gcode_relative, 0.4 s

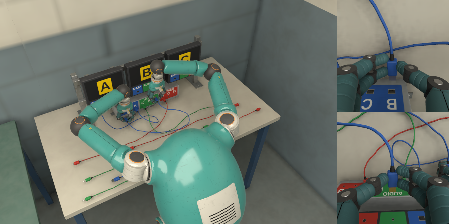R 498 -67 989, 11 1 -99, -1 100 1, 11, tips 0 -14 145, 12 13 146, -12 13 146. L 551 108 866, 12 0 -99, 5 100 1, 10, tips 0 13 145, 12 -14 146, -12 -14 146. Base. Camera -609 439 2087, 63 -33 -70, -48 -88 -2

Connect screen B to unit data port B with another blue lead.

T1 G91 G1 X0.0 Y0.0 Z0.0 A0.0 B0.0 C0.0 S0.0
T2 G91 G1 X9.6 Y-0.3 Z0.7 A-1.6 B-0.2 C-1.3 S0.0
